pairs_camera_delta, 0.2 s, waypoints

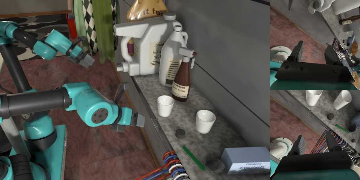R -7 109 694, 58 31 76, 80 -6 -59, 62. L -241 -141 1033, 75 54 39, 50 -7 -87, 65. Camera 609, 1 -81 -59

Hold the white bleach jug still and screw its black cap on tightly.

R: position x=+11 y=-1 z=+1 rotation rx=-8.1 ry=-4.5 rz=-7.5 grip=-2 | L: position x=+21 y=+7 z=-23 rotation rx=-8.8 ry=+0.8 rz=+1.3 grip=-4
